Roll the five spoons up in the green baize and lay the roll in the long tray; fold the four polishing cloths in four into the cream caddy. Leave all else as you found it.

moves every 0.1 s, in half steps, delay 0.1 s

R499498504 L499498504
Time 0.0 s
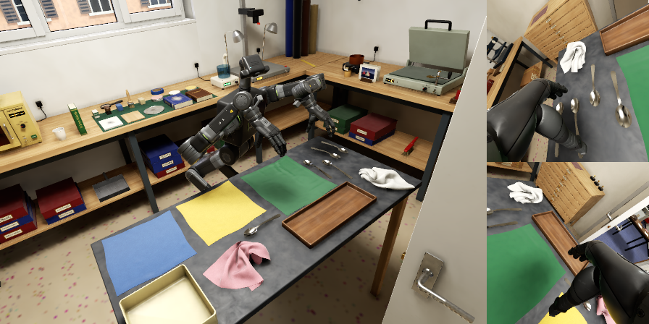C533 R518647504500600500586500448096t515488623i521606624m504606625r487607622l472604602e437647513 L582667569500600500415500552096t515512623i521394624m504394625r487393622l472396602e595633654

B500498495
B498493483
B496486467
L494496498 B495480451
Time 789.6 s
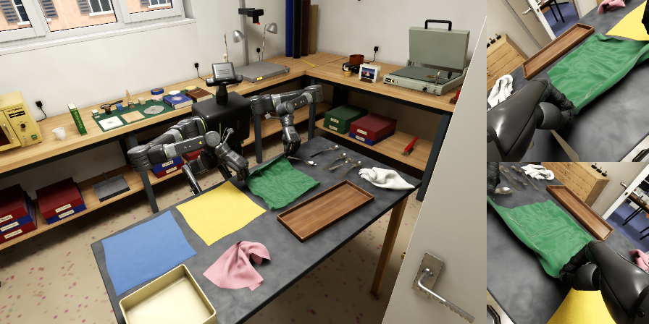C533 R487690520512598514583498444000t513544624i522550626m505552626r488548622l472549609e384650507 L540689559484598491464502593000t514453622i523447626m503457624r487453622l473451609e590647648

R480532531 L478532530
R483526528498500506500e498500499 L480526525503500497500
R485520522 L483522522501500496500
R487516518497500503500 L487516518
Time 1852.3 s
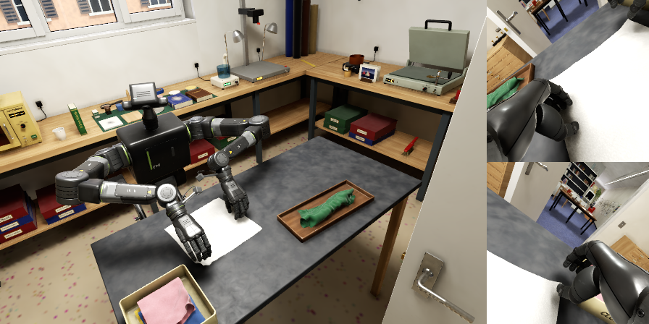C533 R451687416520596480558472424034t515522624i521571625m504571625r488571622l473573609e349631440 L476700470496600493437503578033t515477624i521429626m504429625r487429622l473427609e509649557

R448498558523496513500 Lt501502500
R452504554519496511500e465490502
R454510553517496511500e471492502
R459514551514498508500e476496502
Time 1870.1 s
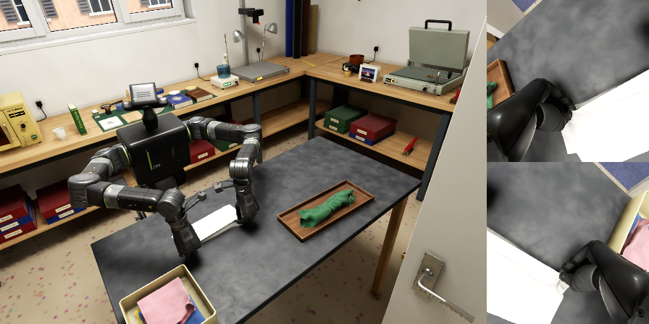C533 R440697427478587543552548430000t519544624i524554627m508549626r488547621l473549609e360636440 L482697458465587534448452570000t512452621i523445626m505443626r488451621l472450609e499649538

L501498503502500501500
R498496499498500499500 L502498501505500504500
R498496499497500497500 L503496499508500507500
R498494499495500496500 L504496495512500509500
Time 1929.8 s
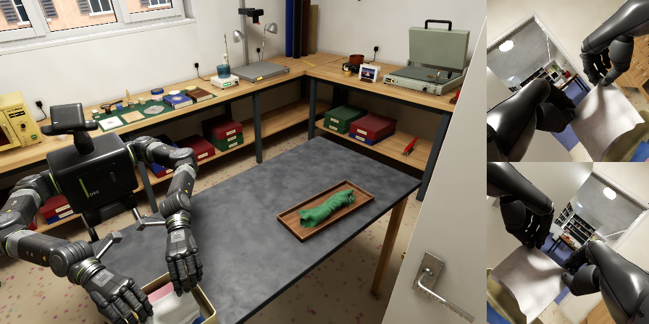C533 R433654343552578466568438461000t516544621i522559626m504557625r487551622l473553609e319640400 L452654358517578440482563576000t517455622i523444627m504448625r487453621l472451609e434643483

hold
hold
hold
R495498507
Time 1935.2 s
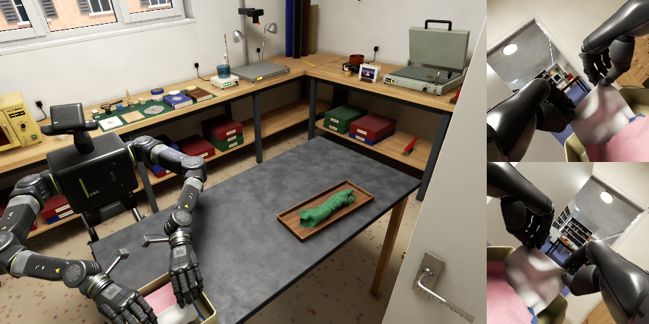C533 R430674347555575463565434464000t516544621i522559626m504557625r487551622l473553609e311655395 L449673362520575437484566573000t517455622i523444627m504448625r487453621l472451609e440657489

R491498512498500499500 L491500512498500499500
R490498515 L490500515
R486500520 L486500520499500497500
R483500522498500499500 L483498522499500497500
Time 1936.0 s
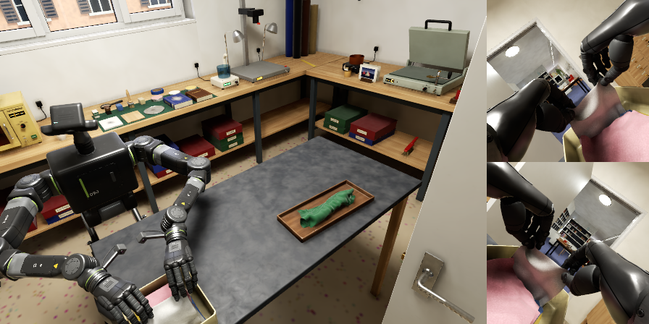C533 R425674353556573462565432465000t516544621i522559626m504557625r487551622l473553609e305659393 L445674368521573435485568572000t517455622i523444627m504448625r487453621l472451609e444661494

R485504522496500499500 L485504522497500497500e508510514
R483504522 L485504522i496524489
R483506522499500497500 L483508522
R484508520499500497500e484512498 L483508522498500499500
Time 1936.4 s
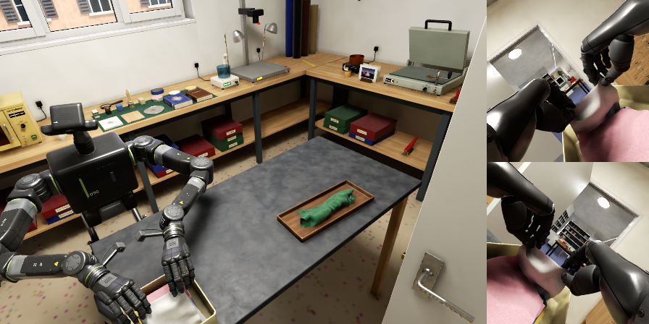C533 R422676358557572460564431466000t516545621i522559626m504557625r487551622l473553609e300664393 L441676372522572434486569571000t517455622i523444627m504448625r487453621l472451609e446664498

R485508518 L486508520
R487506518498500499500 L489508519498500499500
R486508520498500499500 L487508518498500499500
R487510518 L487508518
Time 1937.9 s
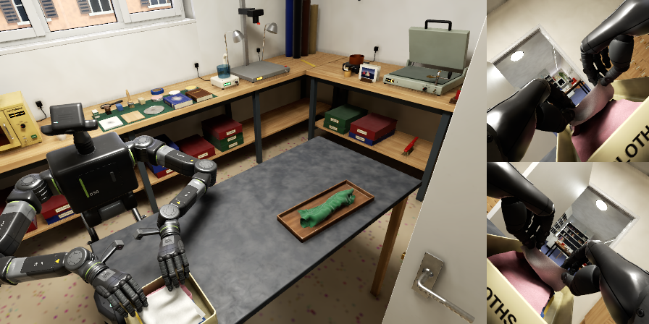C533 R417680364558570459563429468000t516545621i522559626m504557625r487551622l473553609e295669393 L437680378523570433487571569000t517455622i523444627m504448625r487453621l472451609e448670503

R503506499 L503506497
R503506497 L504506495
R504506495 L504506495
R505504493 L505504493
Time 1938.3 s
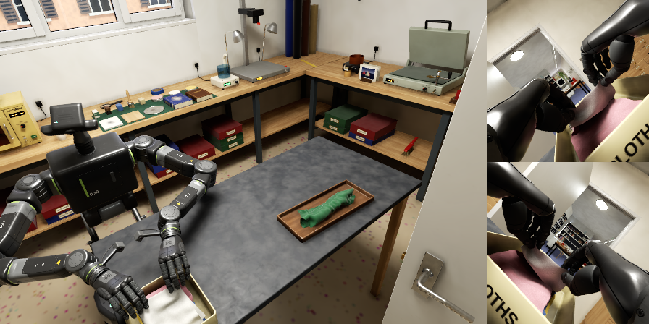C533 R418682363558570459563429468000t516545621i522559626m504557625r487551622l473553609e295670393 L437682378523570433487571569000t517455622i523444627m504448625r487453621l472451609e447671502

R505502491 L507504494
R507500492 L507502492
R507500492 L507502492
R507500492 L507500492
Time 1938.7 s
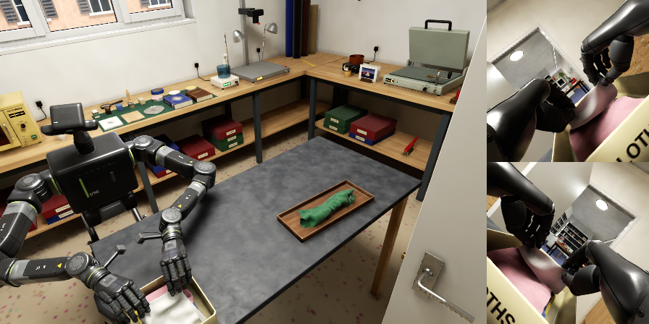C533 R419683361558570459563429468000t516545621i522559626m504557625r487551622l473553609e297671393 L439683376523570433487571569000t517455622i523444627m504448625r487453621l472451609e447672501

R505500493 L507500494
R504498495 L504498495
L501498498
L500498500
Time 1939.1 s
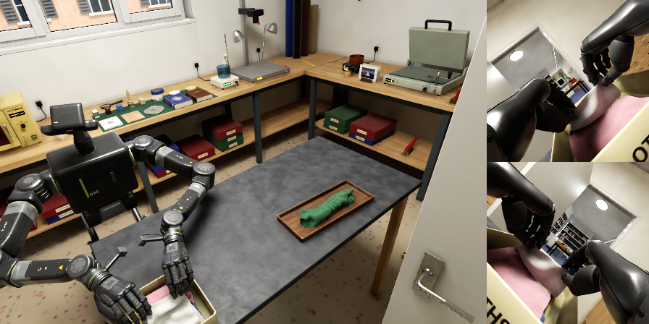C533 R421683360558570459563429468000t516545621i522559626m504557625r487551622l473553609e298671393 L440683374523570433487571569000t517455622i523444627m504448625r487453621l472451609e446672500

hold
R499498502
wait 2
R497498503 L499498504
R495498507 L495498507
R492498510 L494498511
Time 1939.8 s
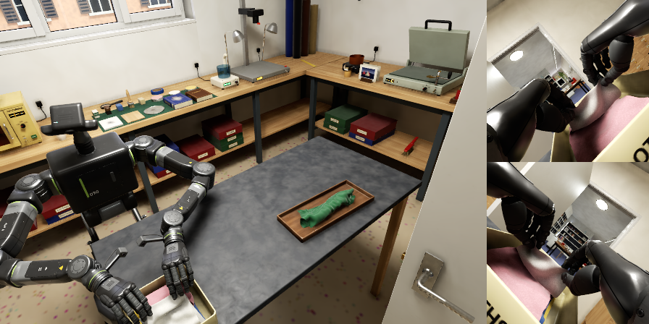C533 R421683359558570459563429468000t516545621i522559626m504557625r487551622l473553609e298671393 L440683374523570433487571569000t517455622i523444627m504448625r487453621l472451609e446672500

R491498512 L491498512
R489498511 L491500512e504498506
R491500512 L491500512
R492500510 L494498511
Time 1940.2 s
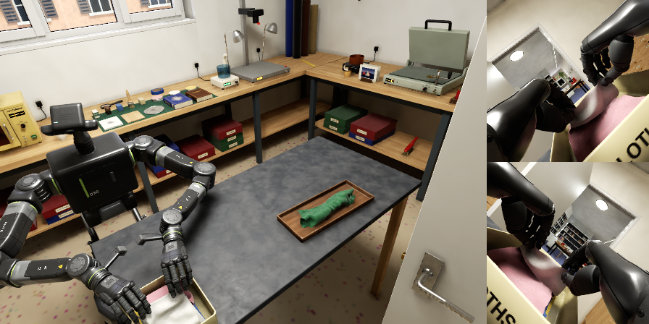C533 R419684361558570458563429468000t516545621i522559626m504557625r487551622l473553609e296672393 L439684376523570433487571569000t517455622i523444627m504448625r487453621l472451609e447672502

R495500509 L495498509
hold
R497498503
hold
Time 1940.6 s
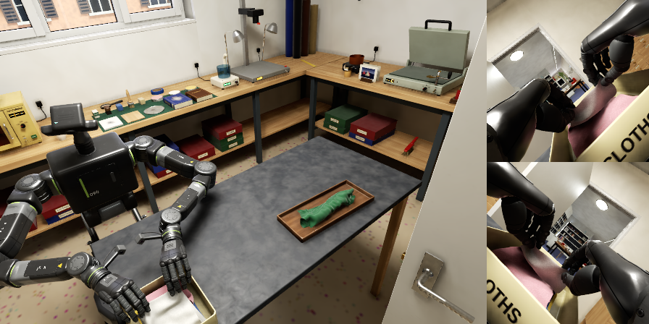C533 R418684363558570459563429468000t516545621i522559626m504557625r487551622l473553609e296672393 L438684377523570433487571569000t517455622i523444627m504448625r487453621l472451609e447672502

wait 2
Rt503522489i498482492m500492496r500501500l500501500 Lt502477488i497521491m501507496r500499500l500499500
Rt501507496i498492496m500499498r500507500l499507500 Lt500492496i498510496m500499499r500492501l498493501
Rt499489502i499503499m500507500r501508499l500513500 Lt499510501i499495498m500490500r499484501l499485501
Rt499483503i499507500m500509501r500512500l500510500 Lt499517503i501489500m500487501r500486500l500485500
Rt499481503i500508500m500510501r500510500l500508500 Lt498519503i500491499m500487501r501492499l501490500
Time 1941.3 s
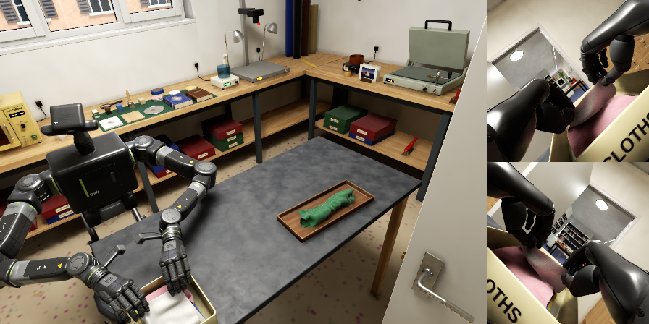C533 R418684363558570459563429468004t516541622i521560625m504560624r488558621l472562609e296672393 L438684377523570433487571569001t516458622i521442626m504443624r487443622l471441610e447672502

Rt500488502m500505501l500505500 Lt499512502m500493501r501494500l501494499
Rt500496501i500502500 Lt500503500i500499499m500498500r500496500l501497500
Li500501500
Rt500501500i500499500
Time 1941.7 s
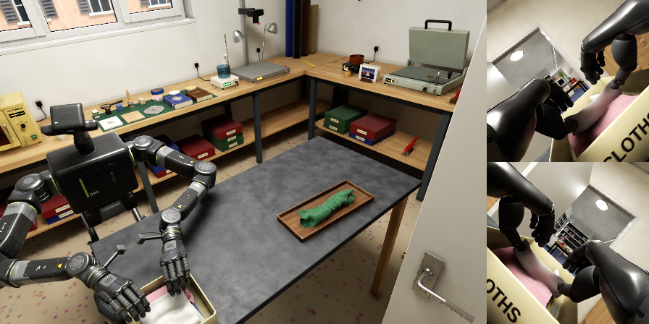C533 R418684362558570459563429468026t515526625i521567625m504567626r487566621l473569609e296672393 L438684377523570433487571569023t515472624i521434626m504434625r487434622l472432609e447672502

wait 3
L499496504
R499496504 L496496505
R497494507 L495494507
R494490511e496490499 L493492508
R491488512 L491490512
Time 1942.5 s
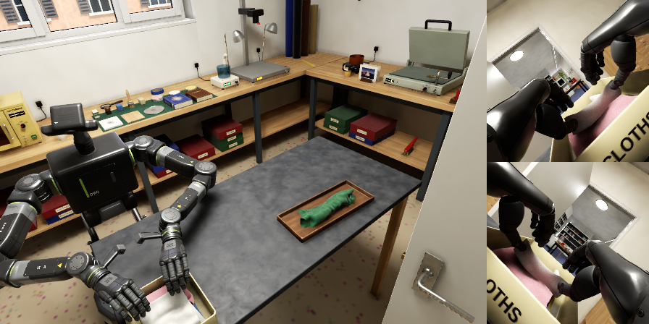C533 R418684363558570459563429468025t515527624i521566625m504567626r487566621l473569609e295671393 L437684378523570433487571569022t515472624i521435626m504434625r487434622l472432609e447672503

R489488513 L491486514
R488486515 L490486515
R488482515502500501500 L490482515501500503500
R488476515504500501500 L491476518503500503500
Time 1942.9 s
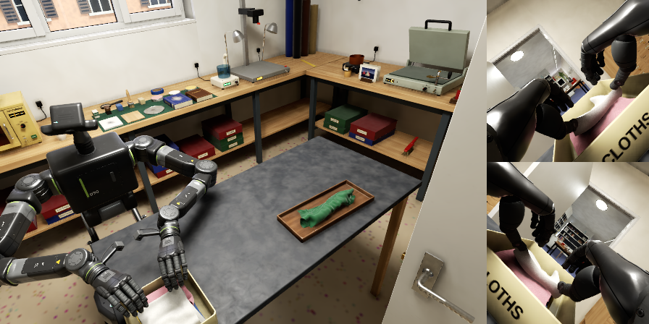C533 R416682365558570459563429468025t515527624i521566625m504567626r487566621l473569609e294670393 L436682380523570433487571569022t515472624i521435626m504434625r487434622l472432609e448671504

R486470514505500504500 L493470519505500504500
R486464514508500507500 L494464521507500505500
R484460513510500508500 L494460521511500506500
R485458511514500509500 L499456521514500509500
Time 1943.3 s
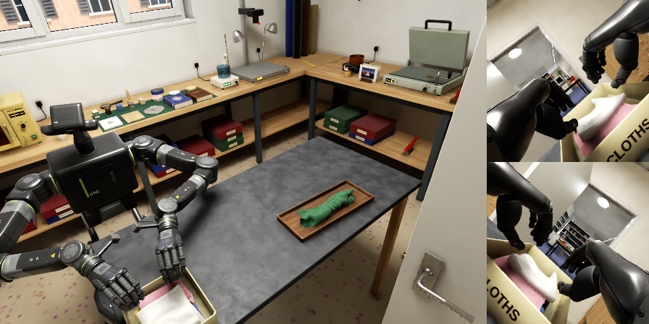C533 R414677368556573461564432465025t515527624i521566625m504567626r487566621l473569609e292665392 L434677383521573435485568572022t515472624i521435626m504434625r487434622l472432609e450667506

R484456509517502513500e497438497 L500456522517498513500e507440505
R483452506520504516500 L504454523520496516500
R482452504523506519500 L506452524523494517500
R482454502525506520500 L510452523525494518500
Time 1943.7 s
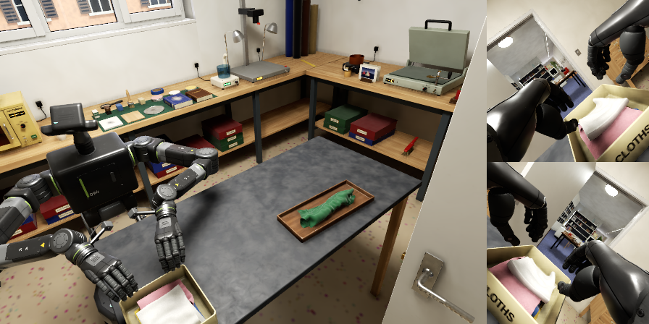C533 R410668370548582470570443456025t515527624i521566625m504567626r487566621l473569609e291651391 L435668388515582445478557579022t515472624i521435626m504434625r487434622l472432609e451653507

R483456500527508519500 L511456521526494521500
R484460496527508519500 L518460520526492523500
R485462490527510519500 L522464517526490523500
R486468486527510519500 L524468515525488520500
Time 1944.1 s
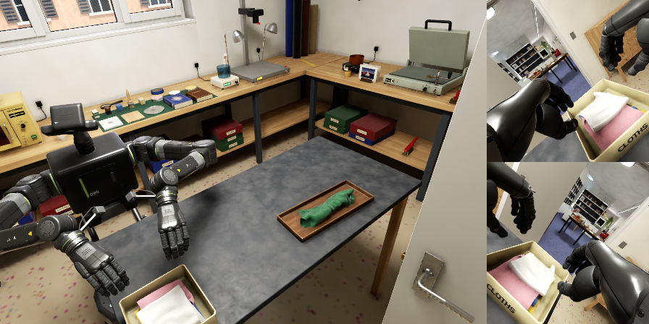C533 R407661369536592484573462443025t515527624i521566625m504567626r487567621l473569609e294642393 L437660392505592461466538586022t515472624i521435626m504434625r487434622l472432609e449645505

R486474486523510517500 L524474515522490517500
R489480489518508513500 L519480511518492513500e487476484
R492484493512506509500 L514486509511494511500e491480490
R495490496507504505500 L507488505506496507500
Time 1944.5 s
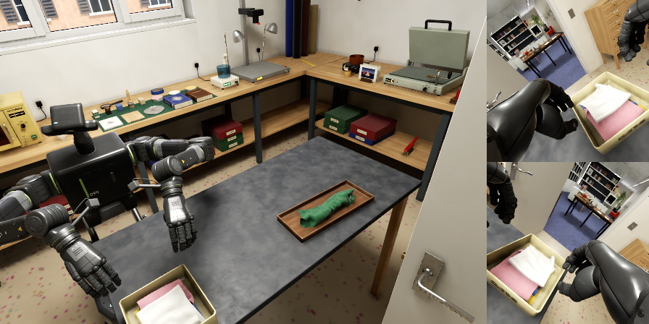C533 R404656367525597496572479434025t515527624i521566625m504567626r487566621l473569609e299638394 L442656395496597475458521588022t515472624i521435626m504434625r487434622l472432609e447639503

hold
L499498502
hold
hold
R494496504t500498500i500503500m500502499r500503500l500503500 L497496507t500502500i500497500m500498500r500497500l500497500
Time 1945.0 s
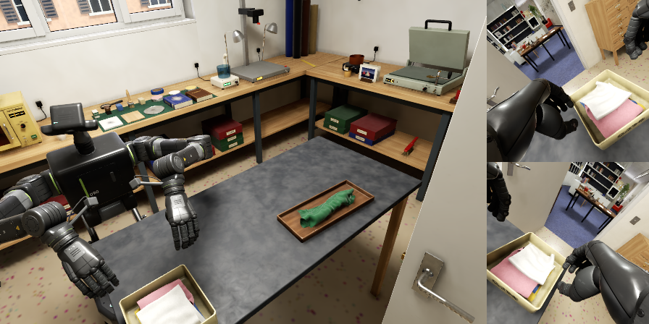C533 R404656366524597498572481433025t515527624i521566625m504567626r487567621l473569609e299638394 L442656395495597476456519588022t515472624i521435626m504434625r487434622l472432609e447639503

R488494508t500492500i500509500m500508499r500509500l500509500 L497494514501498498500t500508500i500492500m500492500r500492500l500492500
R480490514500502500500t500487500i500514500m500513500r500513500l500512500 L493490523t500514500i500486500m500487500r500488500l500487500
R473488520t500483500i500517500m500517500r500514501l500517500e479492499 L490488533500498500500t500517500i500483500m500483500r500483500l500484500
R466486523500504500500t500482500i500517500m500518500r500517500l500517498e470486499 L488486543500498500500t500518500i500482500m500482500r500482500l500483499
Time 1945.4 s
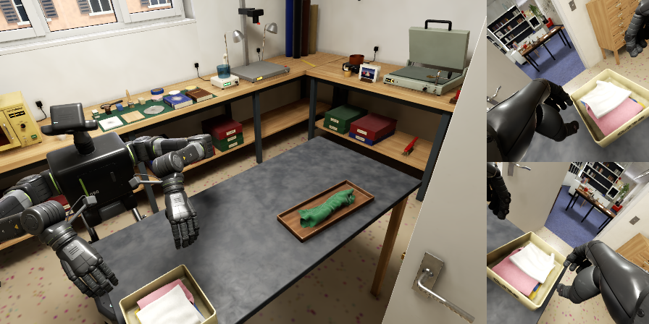C533 R401655368524597498571481433044t515518625i521577625m504576625r487577621l473579610e296637394 L442655398496597477455519587041t515481624i521425626m504425626r487425622l472422610e448638506

R462486528500504500500t500481500i500518500m500518500r500518500l500516496 L489484547502496501500t500518500i500482500m500482500r500482500l500484497
R461484530502504501500t500485500i500514500m500514500r500516499l500511496 L488484549502496501500t500516500i500485500m500484500r500485500l500487496
R461484530501504503500m500509500r500510500 L486486548502496501500t500511500r500490500
R460484528501504503500 L486486548502496501500l500496498
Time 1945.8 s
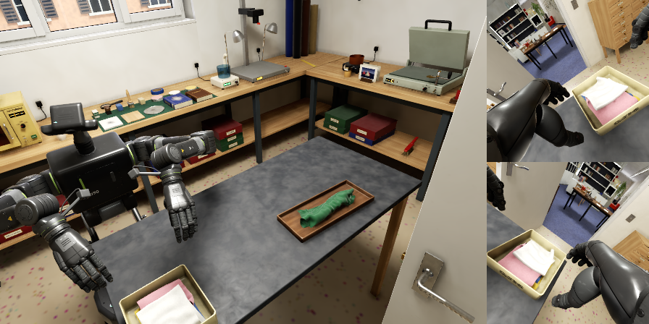C533 R394652373523597497569481431086t515496625i521598625m504597625r487597622l473597606e289635394 L440652407496597477453519586084t515503625i521403626m504403626r487403622l472403606e451637512

R460484528499504502500 L487484551502496501500
R459484529 L487482551502496501500
R459484529499504502500 L487484551
R459486529501504503500 L488486549501496498500
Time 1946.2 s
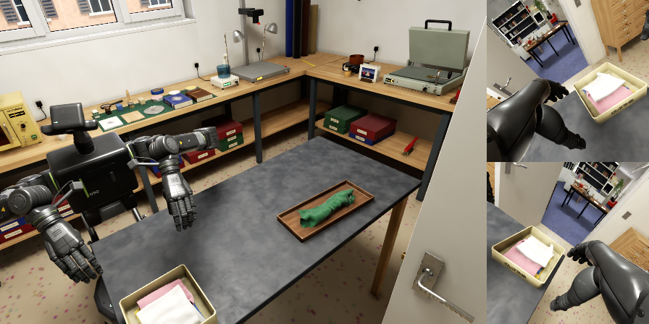C533 R387650378523597496568482429090t515495625i521599625m504599625r487600622l473598606e284634394 L438650416496597477451518585090t515506624i521401626m504400626r487400622l472401605e452637517

R460488528501506503500 L487488551503494499500e505490532
R459488529499506502500 L487488551503494499500e503486531
R459490529499506502500 L487490551503494499500
R459492529499506504500 L487492551501494496500
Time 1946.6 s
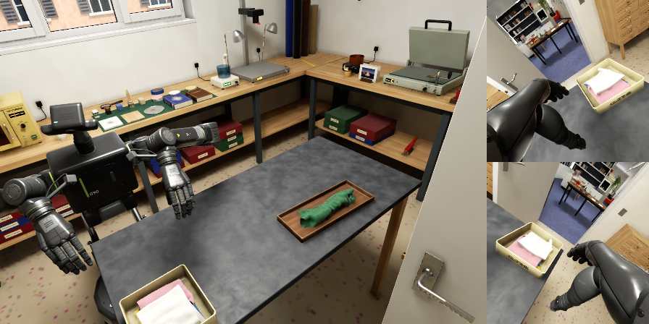C533 R379648383521598496566482427090t515495625i521599625m504599625r487600622l473598606e278633395 L436648425498598478448518584090t515506625i521401626m504400626r487400622l472401605e453635524

R458492527499508504500e472490507 L489492551503492497500
R458492527497508503500e473486509 L490492550503492497500
R458492527497508503500 L490492550503492497500
R463494525499506504500 L489494545
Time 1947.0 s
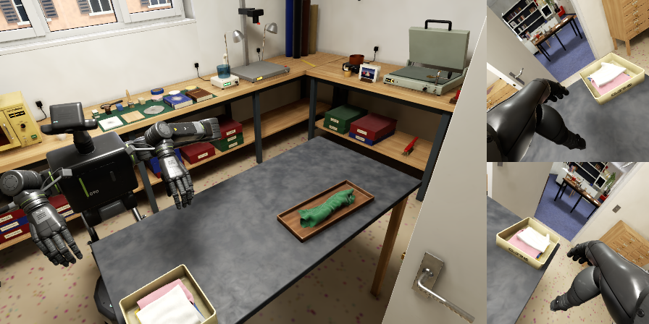C533 R371647388520598493562482424090t515495625i521599625m504599625r487600622l473598606e272631396 L434647435501598479444518581090t515506625i521401626m504400626r487400622l472401605e454634530

R468492522499504502500 L492492540503494499500
R477494517499504502500 L493494529
R485496511 L494496521
R492498505
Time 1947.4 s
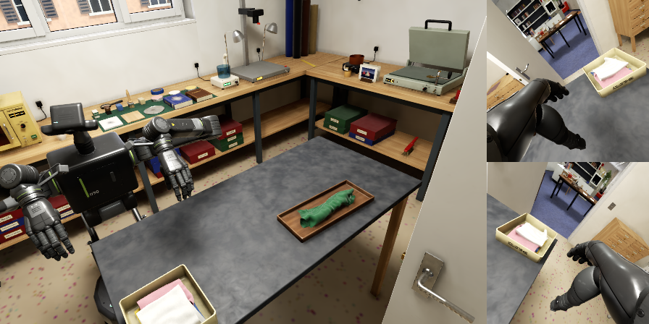C533 R365646393518598491559482422090t515495625i521599625m504599625r487600622l473598606e269630398 L432646443503598481441517579090t515506625i521401626m504400626r487400622l472401605e454633535

R497498503
hold
hold
hold
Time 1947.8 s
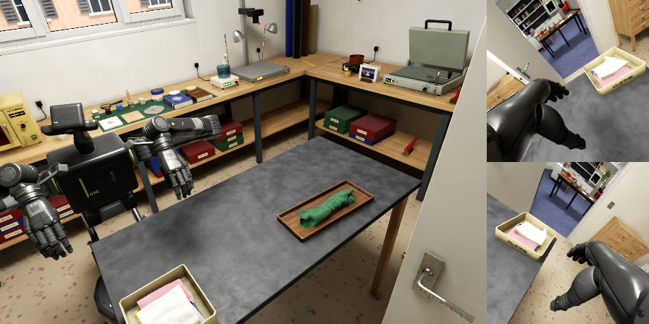C533 R364646393518598491559482421090t515495625i521599625m504599625r487600622l473598606e268630398 L432646444503598481441517579090t515506625i521401626m504400626r487400622l472401605e454633535

hold
hold
hold
hold
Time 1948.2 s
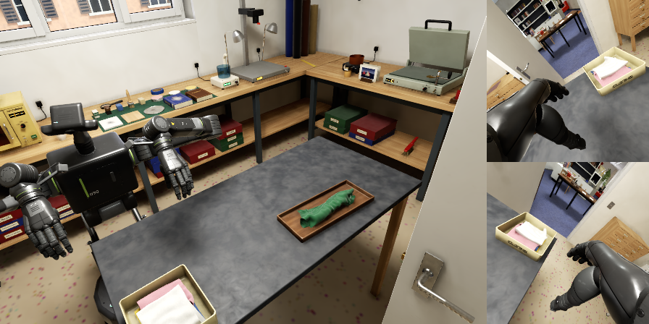C533 R364646393517598491559482421090t515495625i521599625m504599625r487600622l473598606e268630398 L432646444503598481441517579090t515506625i521401626m504400626r487400622l472401605e454633535

hold
hold
hold
hold
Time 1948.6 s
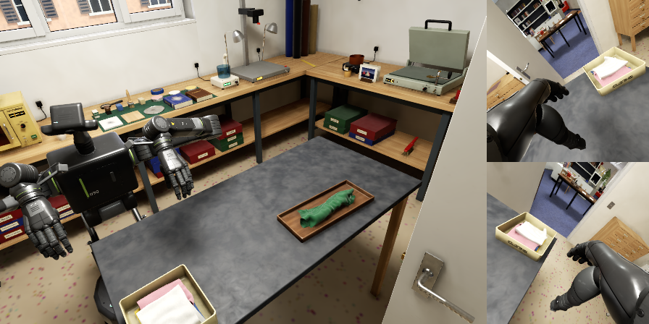C533 R364646393517598491559482421090t515495625i521599625m504599625r487600622l473598606e268630398 L432646444503598481441517579090t515506625i521401626m504400626r487400622l472401605e454633535

done
